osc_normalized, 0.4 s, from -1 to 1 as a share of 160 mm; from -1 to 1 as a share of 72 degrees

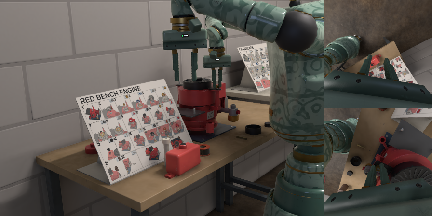R 342 -152 984, 0 -1 -100, 100 0 0, 12. L 468 399 1111, 1 -1 -100, 100 10 1, 34. Base. Camera 458 1359 1263, 8 -97 -24, -100 -7 -5

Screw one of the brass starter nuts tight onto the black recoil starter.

[-0.003, -0.002, -0.001, -0.004, -0.004, -0.651, 1.00, 0.000, 0.000, 0.000, 0.000, 0.000, 0.000, 0.37, 0.000, 0.000, 0.000]
